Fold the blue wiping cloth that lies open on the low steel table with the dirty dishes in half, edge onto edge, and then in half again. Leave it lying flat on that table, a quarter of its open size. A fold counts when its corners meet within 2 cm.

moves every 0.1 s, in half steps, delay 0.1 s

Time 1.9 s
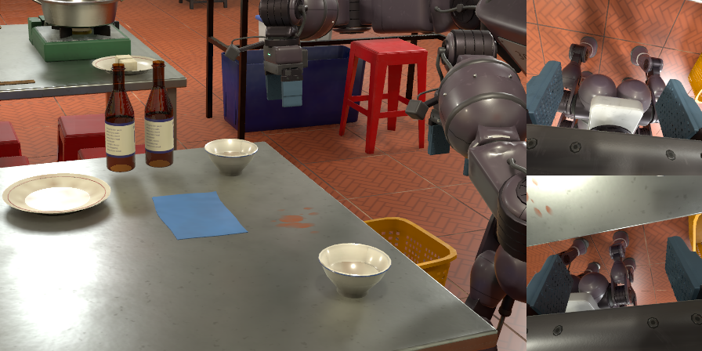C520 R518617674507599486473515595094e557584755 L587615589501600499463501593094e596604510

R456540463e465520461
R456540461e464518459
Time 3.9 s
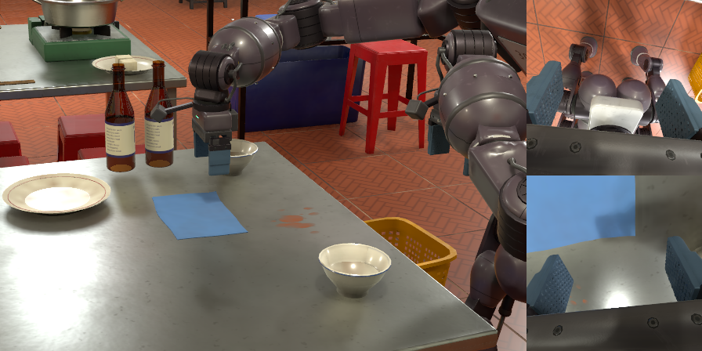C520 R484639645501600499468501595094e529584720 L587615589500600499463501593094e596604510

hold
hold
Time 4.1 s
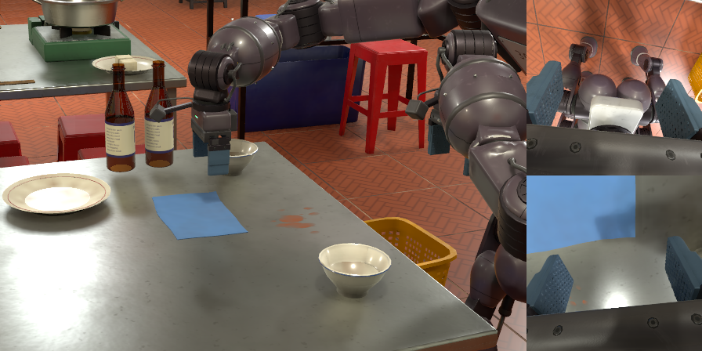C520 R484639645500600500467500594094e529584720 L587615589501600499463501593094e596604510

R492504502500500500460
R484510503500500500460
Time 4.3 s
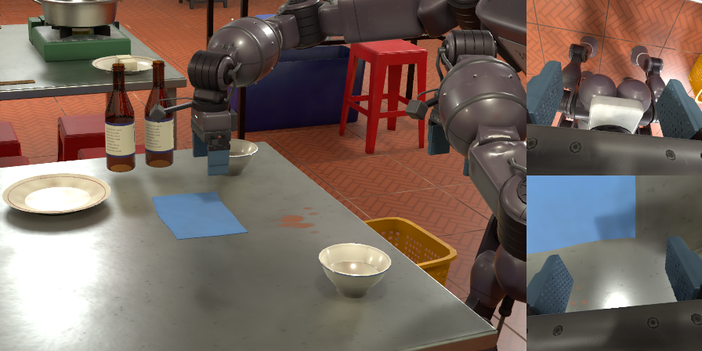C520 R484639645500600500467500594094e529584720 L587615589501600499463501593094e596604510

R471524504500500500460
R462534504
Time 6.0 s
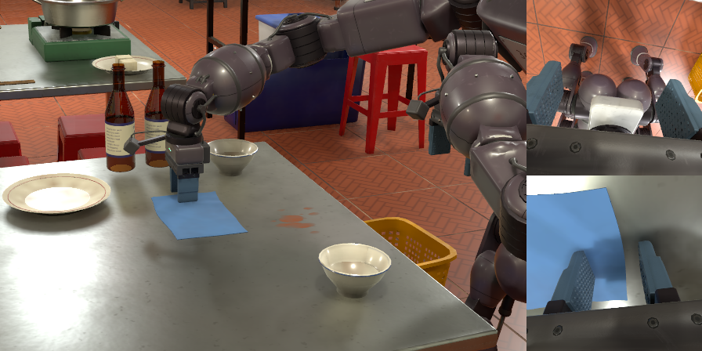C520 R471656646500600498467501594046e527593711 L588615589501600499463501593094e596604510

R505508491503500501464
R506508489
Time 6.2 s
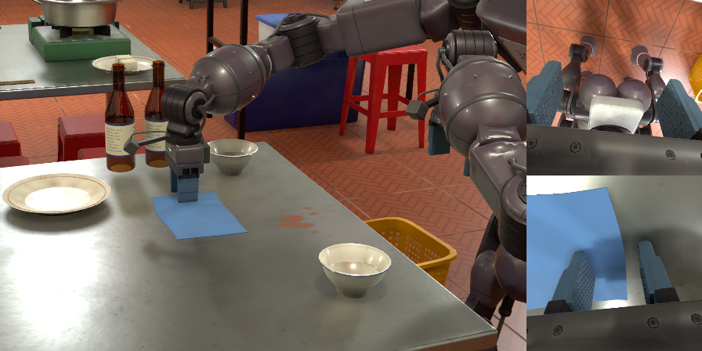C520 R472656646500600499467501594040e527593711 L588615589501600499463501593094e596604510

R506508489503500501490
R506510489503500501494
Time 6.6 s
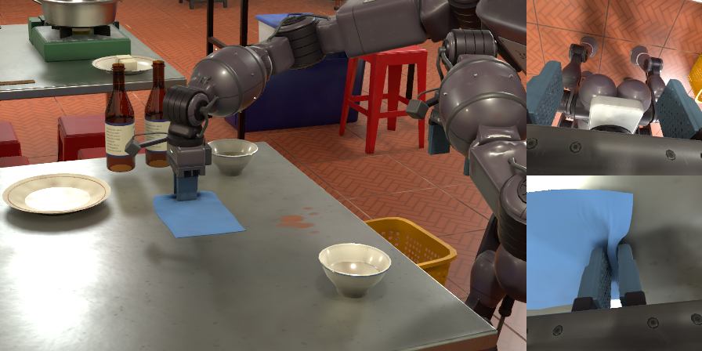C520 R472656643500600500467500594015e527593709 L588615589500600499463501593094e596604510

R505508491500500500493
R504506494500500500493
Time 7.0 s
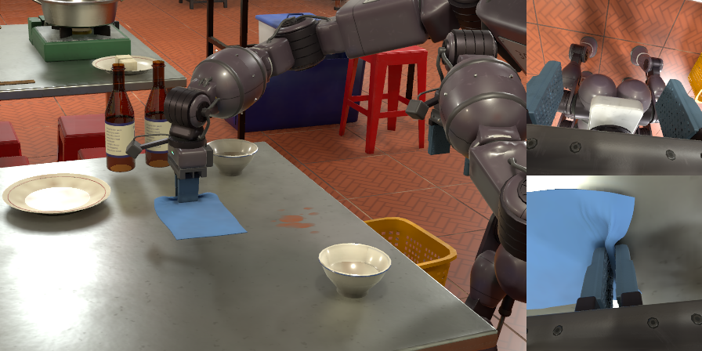C520 R473656641500600499467500594008e527593708 L588615589501600499463501593094e596604510

R502464495508500503500
R505442482513500505500
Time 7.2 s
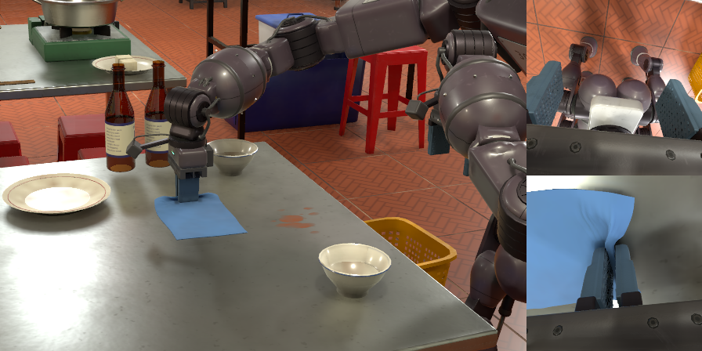C520 R473656641500600501467499594008e527593708 L587615589501600499462501593094e596604510

R512436473515500504500
R516440453516500506500
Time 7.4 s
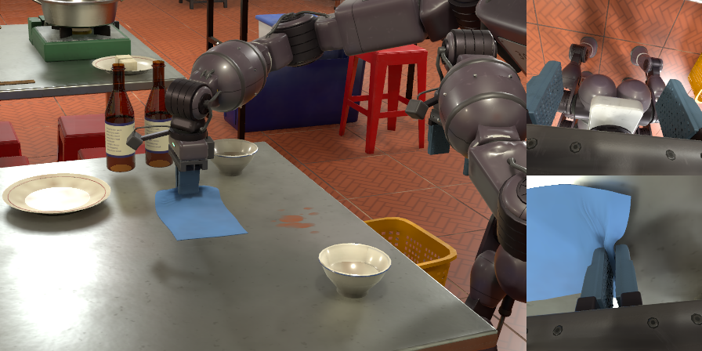C520 R474650640498600505467495594007e525590708 L587615589500600499463501593094e596604510

R521450440518500505500
R526466427519500507500
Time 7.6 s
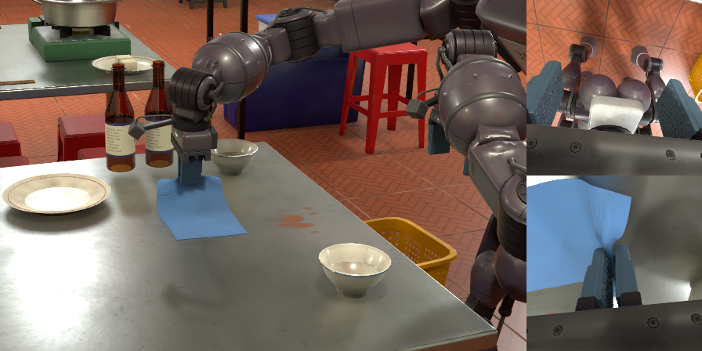C520 R475643636496599510467489594007e524588704 L587615589500600499463501593094e596604510

R528484421519500507495
R526506427518500505500
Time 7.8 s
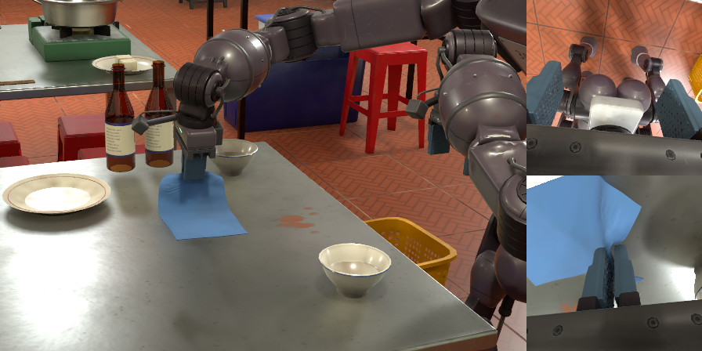C520 R478639629494598517467482593006e522587698 L587615589500600499463501593094e596604510

R522518437515500504500
R514516463510500502500
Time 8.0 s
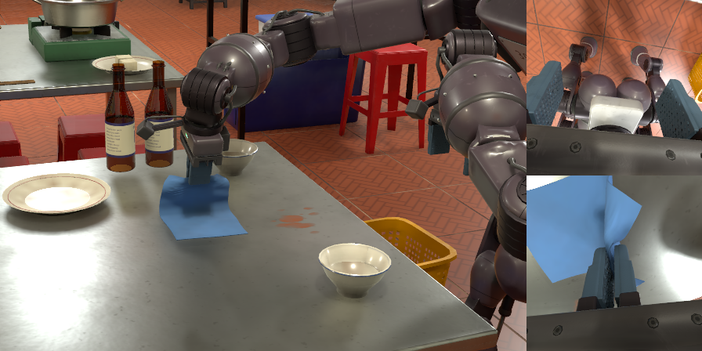C520 R480639621491597523468475591004e521588689 L587615589500600499463501593094e596604510

hold
R500500500
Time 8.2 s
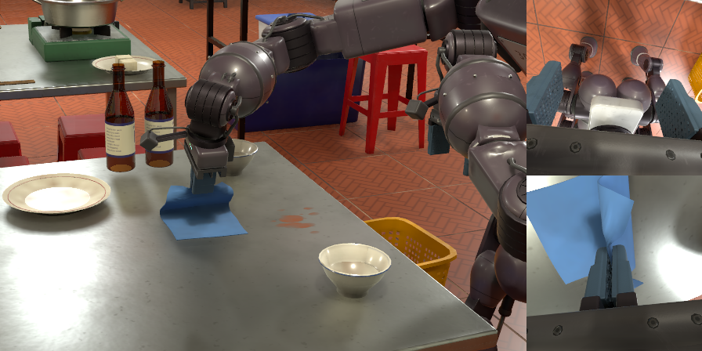C520 R482641616490596527468471590003e521589684 L587615589501600499463501593094e596604510

hold
hold
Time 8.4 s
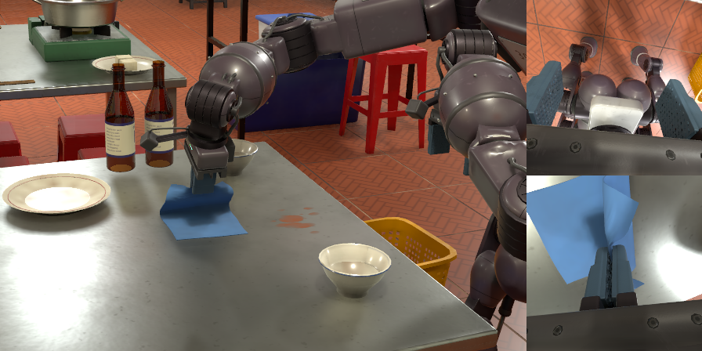C520 R482641616490596527468471590003e521589684 L588615589500600499463501593094e596604510

R500502500
hold
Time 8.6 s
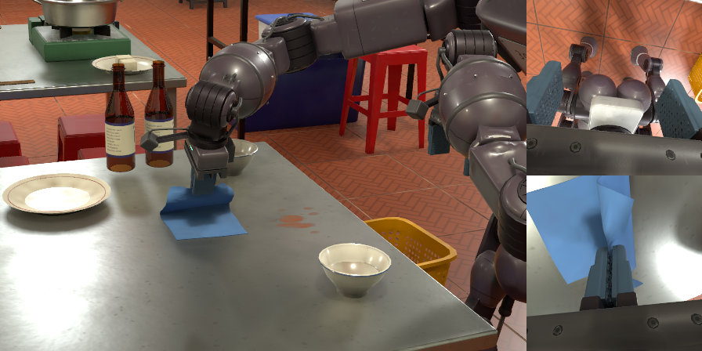C520 R482641616490596527468471590003e521589684 L587615589500600499462501593094e596604510

hold
hold
R510514484505504502500
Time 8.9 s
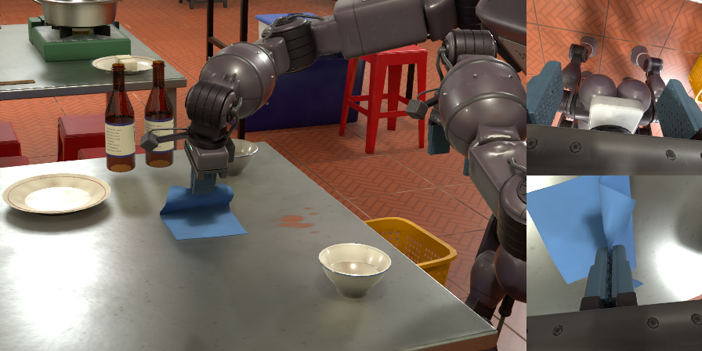C520 R482641616491596527468471590003e521589683 L587615589500600499463501593094e596604510

R519530469509508505500
R523544463509506505500
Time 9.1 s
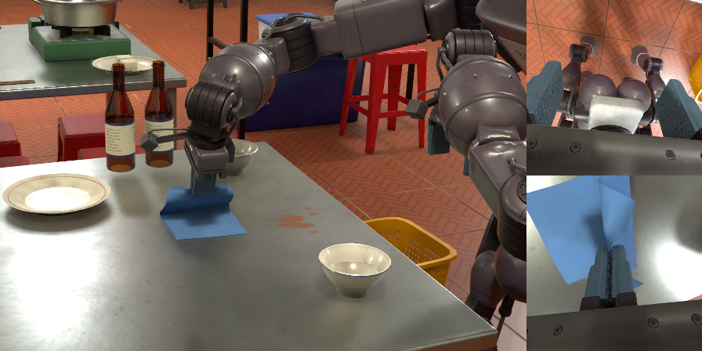C520 R483642615490596528469470590003e521589682 L588615589500600499463501593094e596604510

R512548473505504502500 L500500500
R508546483
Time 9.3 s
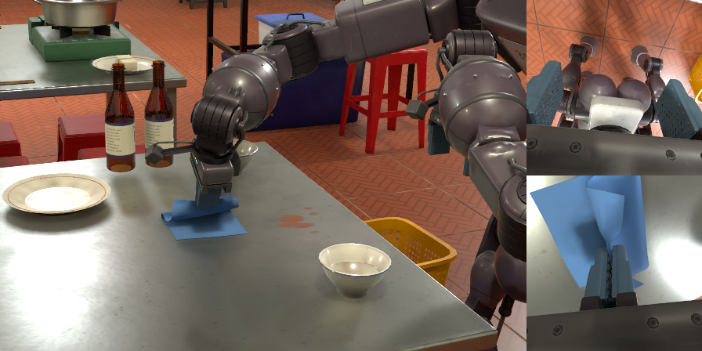C520 R485646611490594532472467590003e521591677 L587615589501600499463501593094e596604510

R502538490500500500520
R501520497
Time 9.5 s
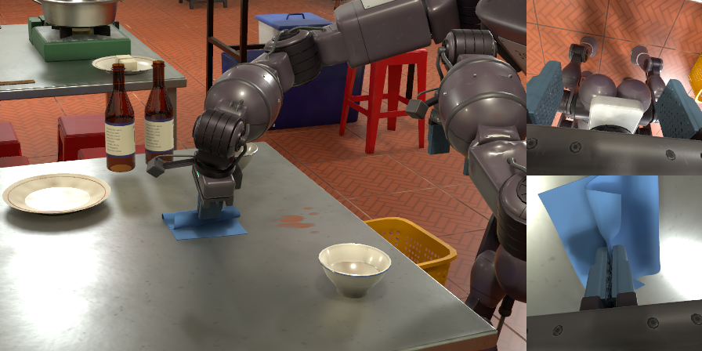C520 R486651609490594533472466590003e522594674 L588615589500600499463501593094e596604510

hold
R501496497
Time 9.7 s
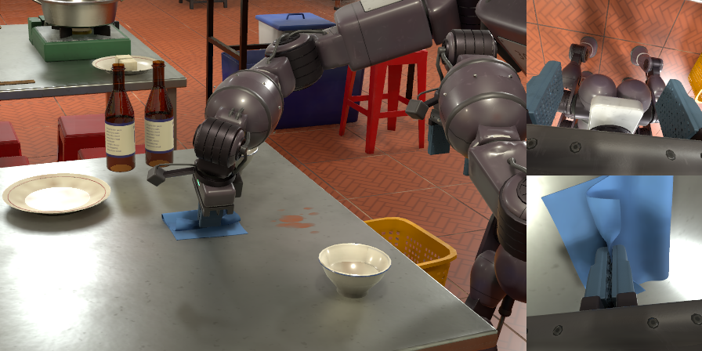C520 R486653609490594533472466590003e523595674 L587615589501600499463501593094e596604510

R501496497497500499522
R504500489482500495500
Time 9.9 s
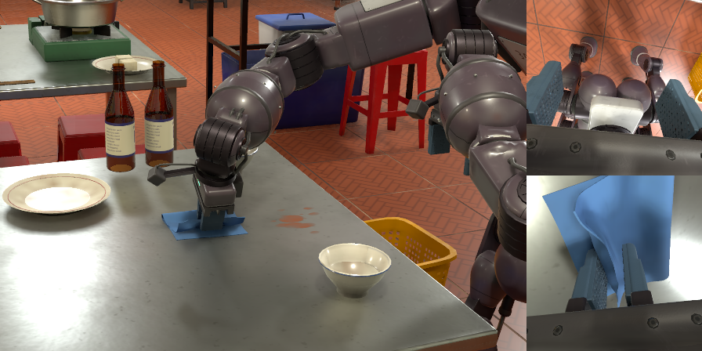C520 R486653609490594532472466590023e523595673 L588615589500600499463501593094e596604510

R505504482465500490500
R506502475454500486500
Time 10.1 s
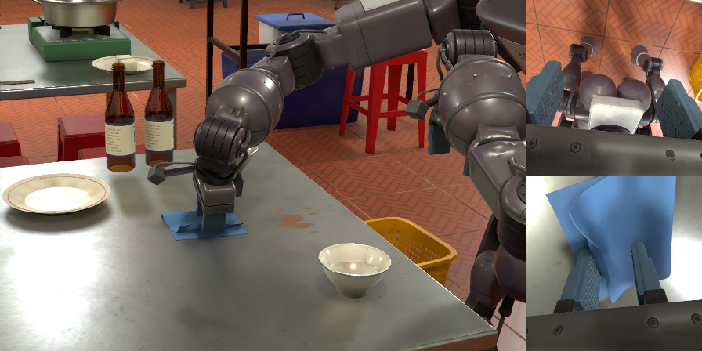C520 R486653608491595528472470591034e523595675 L588615589500600499463501593094e596604510

R508502470456500485500
R511504466472500491500
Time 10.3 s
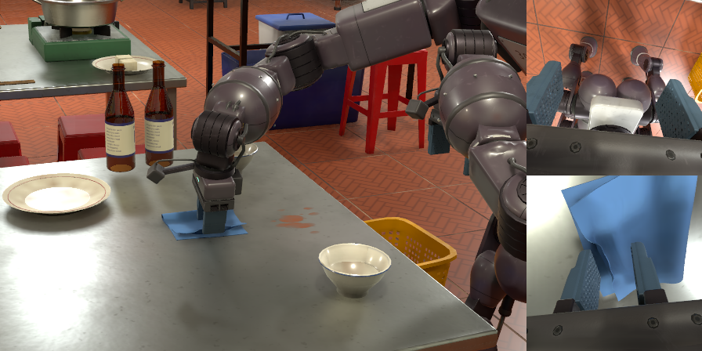C520 R487653605496599513471486595034e523596679 L588615589501600499463501593094e596604510

R510508469
R510512473
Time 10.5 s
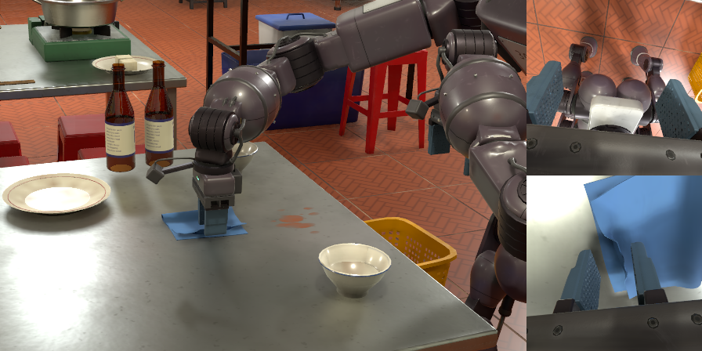C520 R488653602500600501471499596034e524598681 L588615589501600499462501593094e596604510

R507514481
R504512489
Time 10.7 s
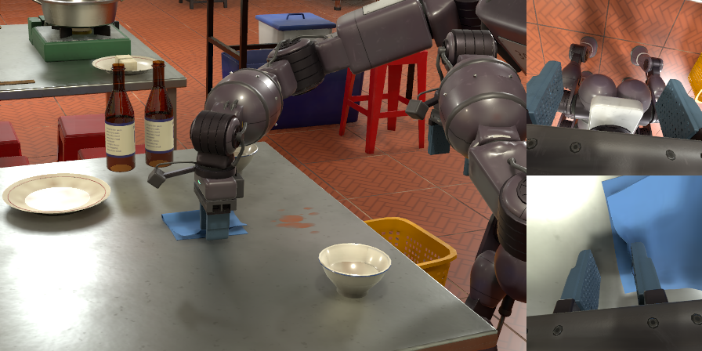C520 R489654599500600500471500596034e524599678 L588615589501600499463501593094e596604510

hold
hold
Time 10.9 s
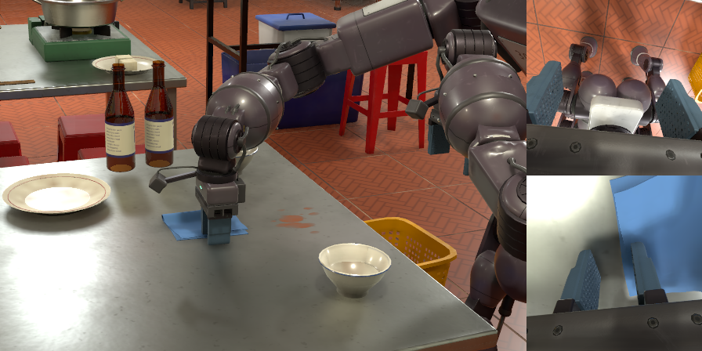C520 R489656598500600500471499596034e524599677 L588615589501600499463501593094e596604510

hold
hold
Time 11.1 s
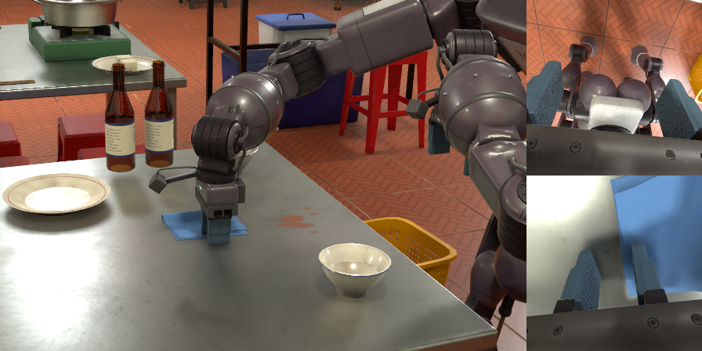C520 R489656598500600500471499596034e524599677 L588615589500600499463501593094e596604510

R500496500
R500490500500504500505
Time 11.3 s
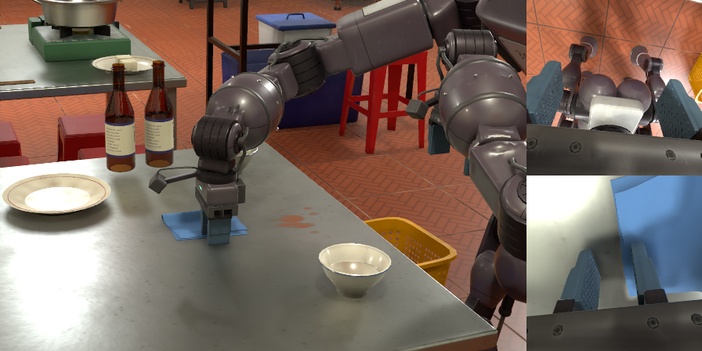C520 R489656598500600501471499596034e524599677 L588615589500600499463501593094e596604510

R497476499500518500500
R496466500498536501509 L500500500
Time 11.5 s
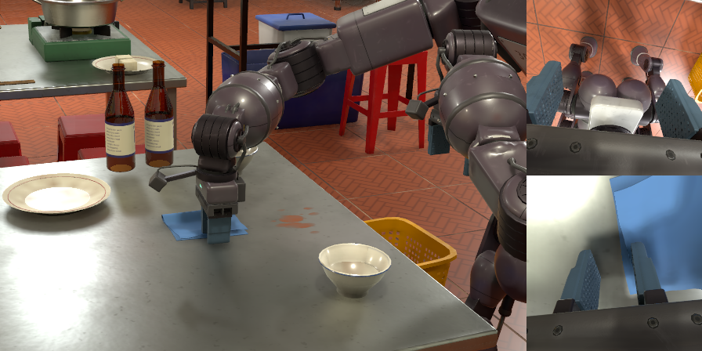C520 R489655598500600501473499596034e524599677 L588615589501600499463501593094e596604510

R491460500498558501500
R489462501500572500509e501500497
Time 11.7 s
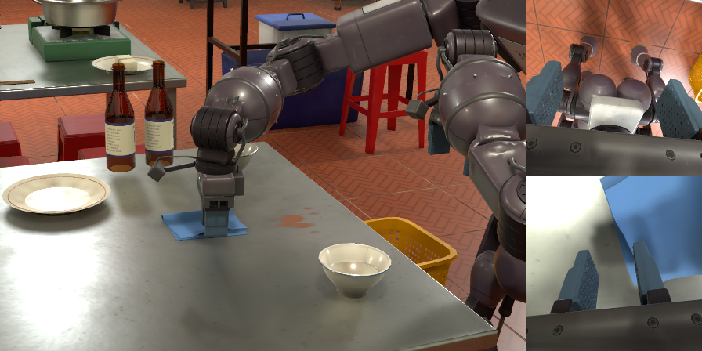C520 R489651598499600500487500599043e524598677 L588615589500600499463501593094e596604510

R482464499500580500500
R478470499500580500500
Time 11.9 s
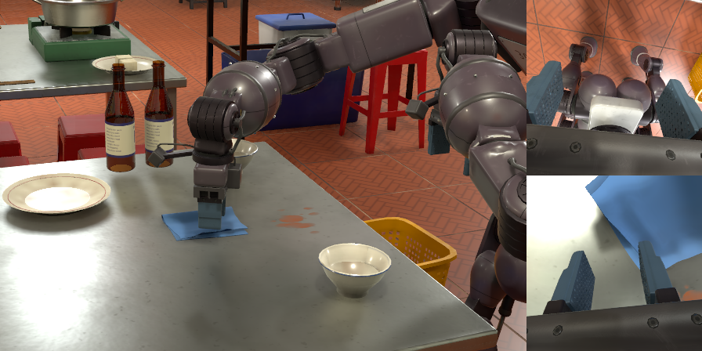C520 R487647598500600500514500599046e524598677 L588615589500600499463501593094e596604510

R471474498498580501500
R468480497500580500500
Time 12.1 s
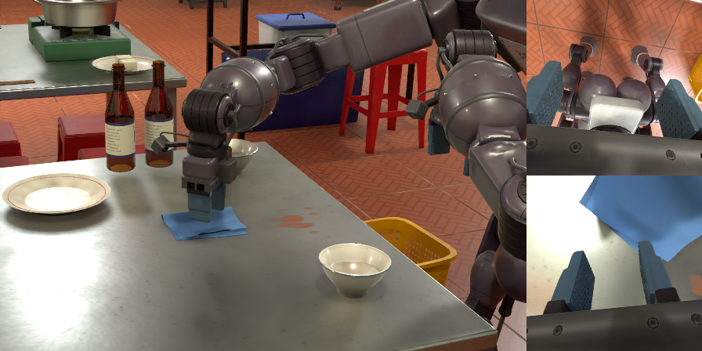C520 R485644598500600500542500591046e524597676 L588615589501600499463501593094e596604510

R464488499501580502500
R462492500501578502500
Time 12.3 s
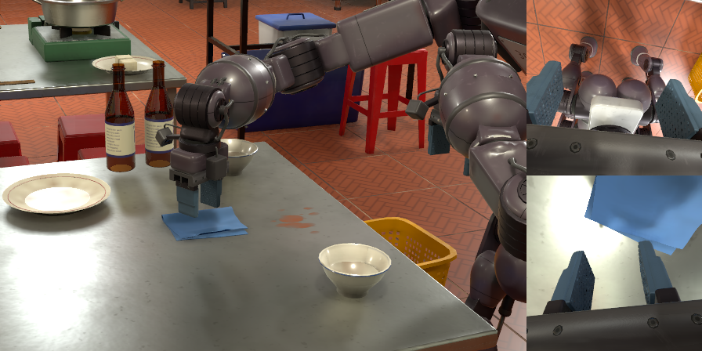C520 R481642598500600500566500576046e524597674 L588615589501600499463501593094e596604510

R465498501501572502500
R471500498498562501500
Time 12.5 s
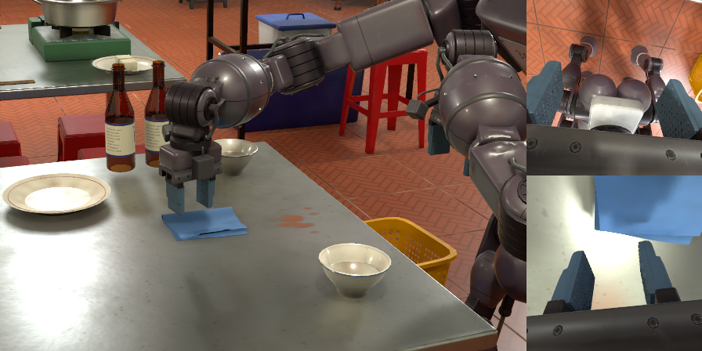C520 R477641598500600500584500555046e524596672 L588615589501600499463501593094e596604510

R479502498498546501500
R485502500500528500500
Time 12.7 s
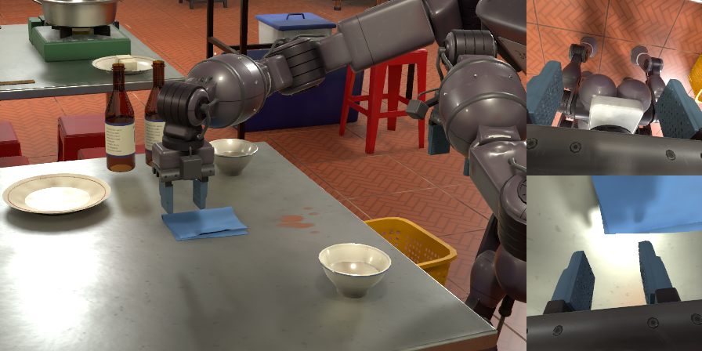C520 R475641597500600500593500536046e524596670 L588615589500600499463501593094e596604510

R493500499501514502500
hold
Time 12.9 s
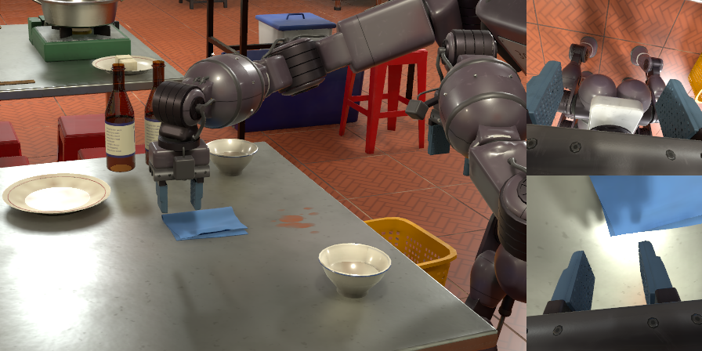C520 R473641597500600500596500529046e524596669 L588615589501600499463501593094e596604510

R501500502500500500500
hold
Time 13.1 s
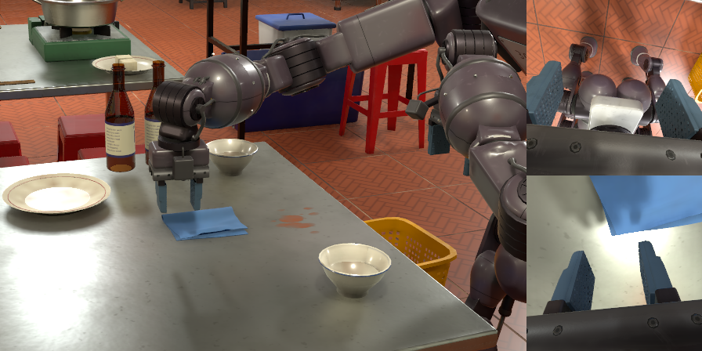C520 R473641597499600500596500527046e524596668 L588615589500600499463501593094e596604510

hold
R498506505
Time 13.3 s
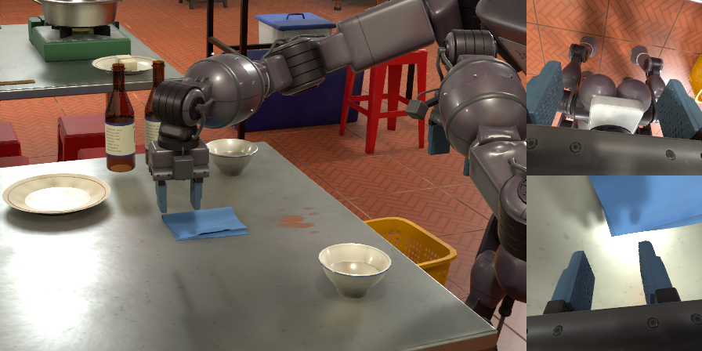C520 R473641598500600500596500528046e524596669 L588615589501600499463501593094e596604510

R496514515500498500500
R491528528500496500500
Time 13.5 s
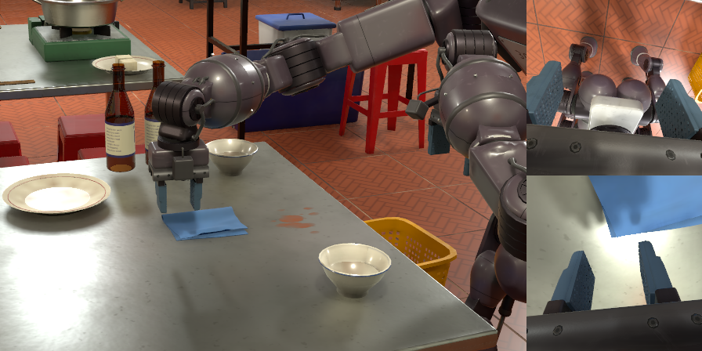C520 R473642598500600500596500528046e524596669 L588615589500600499463501593094e596604510

R488540536500494500500
R487548534500494500500
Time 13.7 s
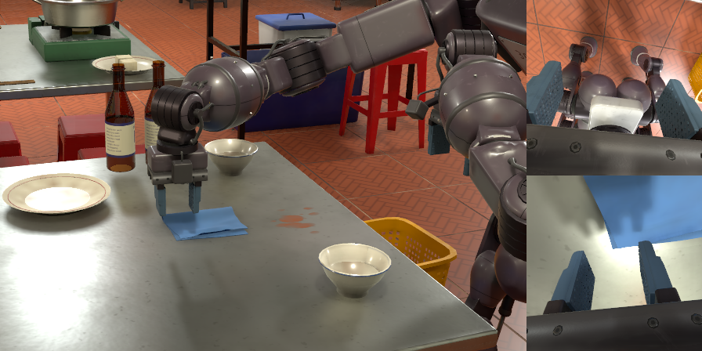C520 R472645601500600500596500530046e524597671 L588615589501600499463501593094e596604510

R492550526500494500500
R496544515
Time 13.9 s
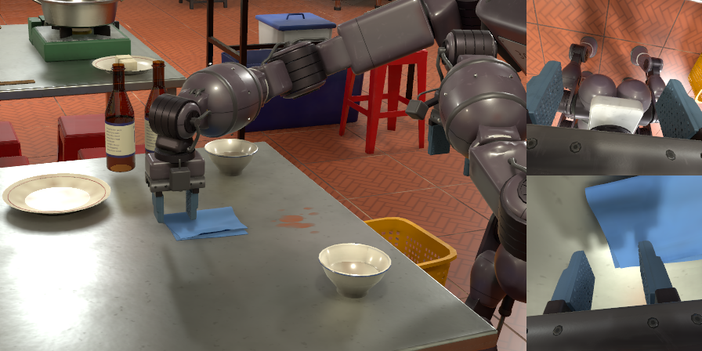C520 R471650605500600500595500531046e524599673 L588615589501600499463501593094e596604510

R497534508500496500500e508520498
R500524504e507516497
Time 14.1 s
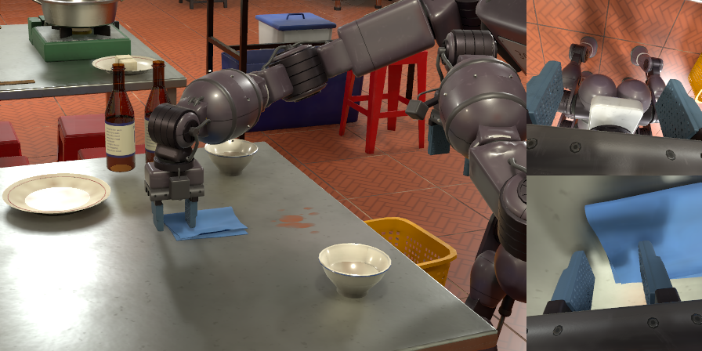C520 R470654606500600500595500533046e525600673 L588615589501600499463501593094e596604510

R501516502
R501512502
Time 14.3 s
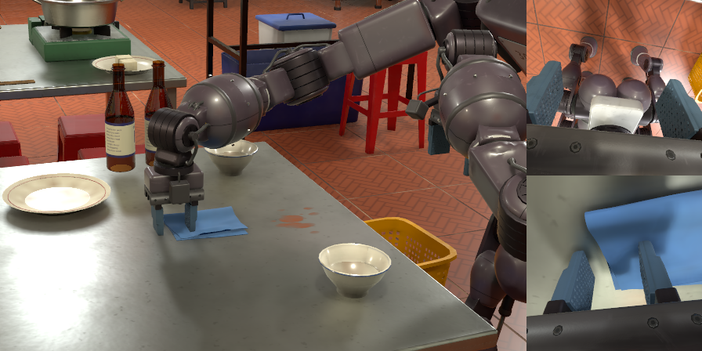C520 R470656606500600500594500534046e526602673 L588615589500600499463501593094e596604510

hold
hold
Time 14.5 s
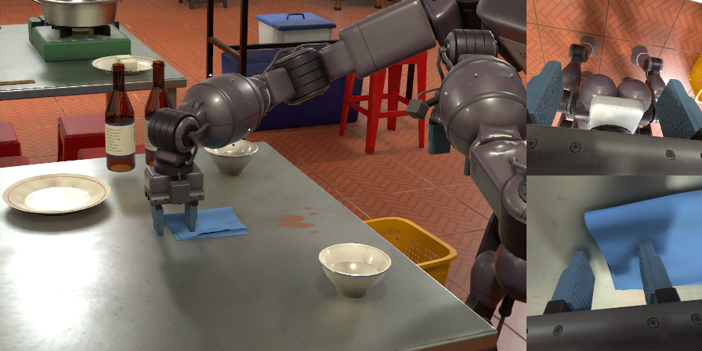C520 R470656606500600500594500534046e526602673 L588615589500600499463501593094e596604510

hold
R501512502501500502488
R502510504501500502476
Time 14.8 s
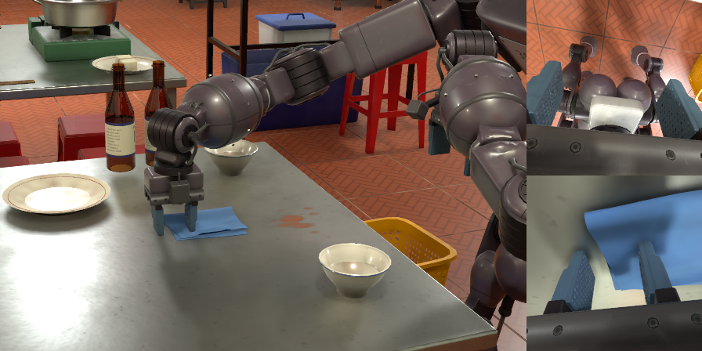C520 R470656606501600500594499534046e526602673 L588615589501600499463501593094e596604510

R506510504
R511510504501500502464
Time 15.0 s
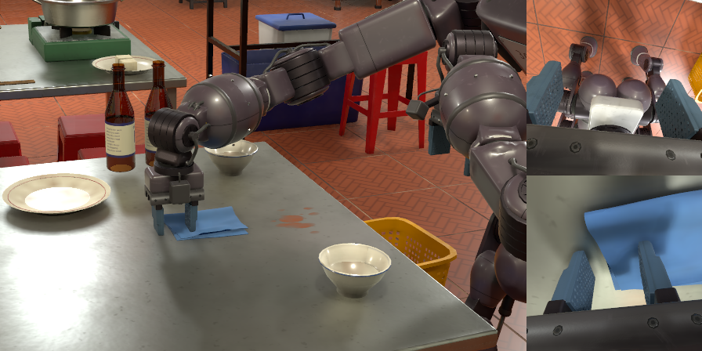C520 R471656606501600500594500534046e526602673 L588615589501600499463501593094e596604510

R513510505
R512512508501500502470
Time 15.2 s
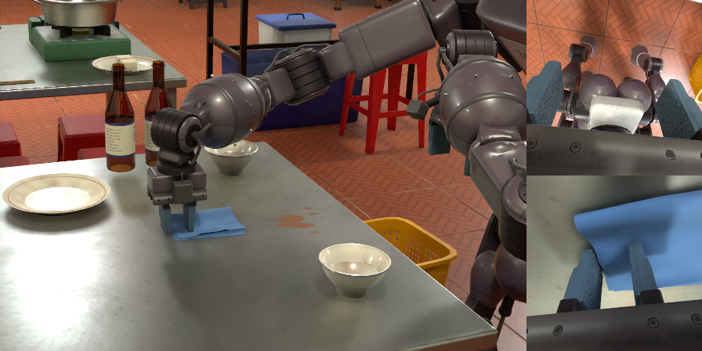C520 R472656607500600500594500534023e526602674 L588615589501600499463501593094e596604510

R512512508
R514512507
